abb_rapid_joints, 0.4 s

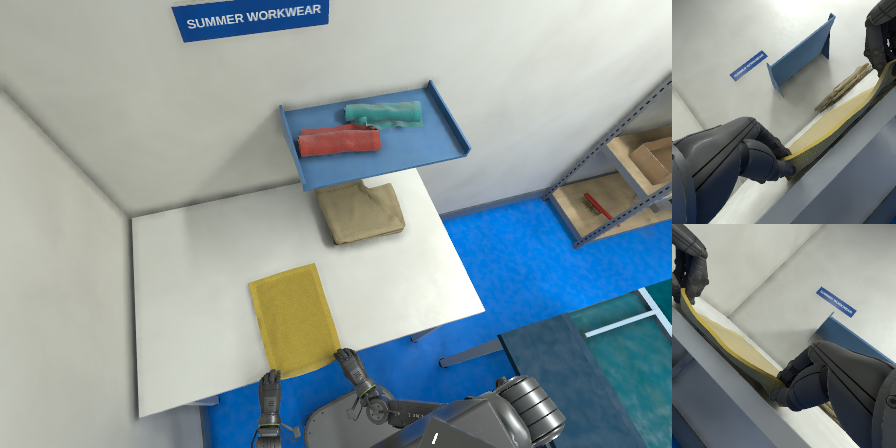R joints -12 14 -57 83 -104 -51 116, 335 1 23, 70 11 -71, 70 11 70, 1, tips 15 31 105, 18 45 106, 3 45 106, -11 40 102, -24 41 93. L joints -26 26 -17 88 7 27 9, 362 200 23, 66 -26 -71, -66 27 -71, 0, tips 12 -34 105, 18 -45 106, 3 -46 105, -11 -40 103, -24 -42 92. Torso joints 869. Base. Camera 232 129 1214, 40 -24 -88, -42 -91 6
T_ROB_R: MoveAbsJ [-12.4,13.9,-57.0,83.3,-103.6,-50.6,115.8], vmax, fine, tool0;
T_ROB_R: g_MoveTo 1.1;
T_ROB_R: Set_thumb [14.6,31.3,105.0];
T_ROB_R: Set_index [18.3,45.0,106.3];
T_ROB_R: Set_middle [3.0,45.0,106.0];
T_ROB_R: Set_ring [-10.8,40.1,102.4];
T_ROB_R: Set_little [-24.1,41.4,92.7];
T_ROB_L: MoveAbsJ [-26.5,26.5,-16.6,88.2,7.1,26.8,8.9], vmax, fine, tool0;
T_ROB_L: g_MoveTo 0.0;
T_ROB_L: Set_thumb [11.7,-34.5,105.5];
T_ROB_L: Set_index [18.5,-44.6,106.2];
T_ROB_L: Set_middle [3.0,-45.5,105.3];
T_ROB_L: Set_ring [-11.2,-40.1,102.8];
T_ROB_L: Set_little [-23.6,-41.5,92.4];
Set_torso [869.5];
Set_base [0.0,0.0,0.0];

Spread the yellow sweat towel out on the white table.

T_ROB_R: MoveAbsJ [-12.5,13.9,-57.1,83.3,-103.7,-50.7,115.9], vmax, fine, tool0;
T_ROB_R: g_MoveTo 55.9;
T_ROB_R: Set_thumb [12.2,4.9,104.1];
T_ROB_R: Set_index [17.6,74.0,105.1];
T_ROB_R: Set_middle [3.0,72.9,105.2];
T_ROB_R: Set_ring [-10.3,71.5,102.1];
T_ROB_R: Set_little [-24.9,72.2,92.2];
T_ROB_L: g_MoveTo 56.9;
T_ROB_L: Set_thumb [12.6,-3.7,104.3];
T_ROB_L: Set_index [17.9,-74.2,105.3];
T_ROB_L: Set_middle [2.9,-73.0,105.2];
T_ROB_L: Set_ring [-12.3,-72.4,103.2];
T_ROB_L: Set_little [-24.0,-73.8,92.2];
Set_base [0.1,-0.2,0.0];
